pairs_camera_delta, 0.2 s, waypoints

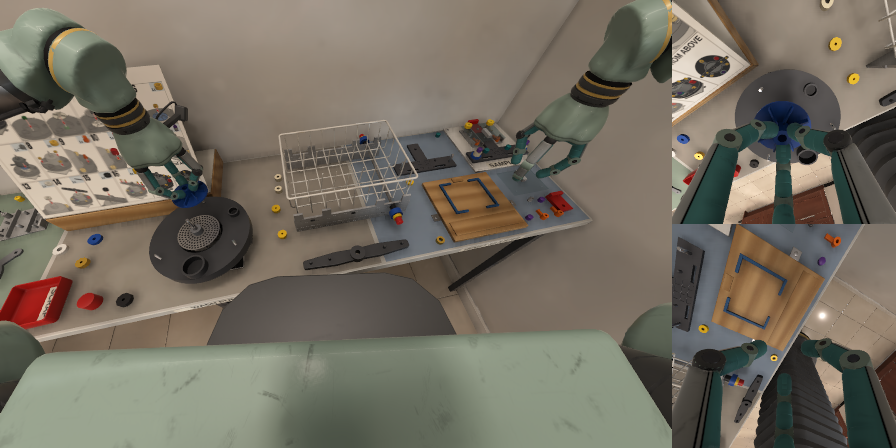R 412 -120 485, 1 56 83, 16 82 -55, 45, tips 0 -30 146, 26 16 146, -26 16 146. L -325 -81 482, 0 53 85, 98 -16 10, 14, tips 0 13 146, 14 -8 145, -15 -9 146. Base. Camera 558, 0 -53 -85

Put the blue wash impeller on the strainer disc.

R: position x=+0 y=+0 z=+0 grip=-1 thumb thumb_x=+0 thumb_y=+0 thumb_z=+0 index index_x=+0 index_y=+0 index_z=+0 middle middle_x=+0 middle_y=+0 middle_z=+0 | L: position x=-9 y=+51 z=-14 rotation rx=-0.6 ry=+2.2 rz=+3.6 grip=-14 thumb thumb_x=+0 thumb_y=-15 thumb_z=-9 index index_x=-19 index_y=+10 index_z=-12 middle middle_x=+20 middle_y=+13 middle_z=-13 | base forward=+0 left=+0 turn_left=+0.0
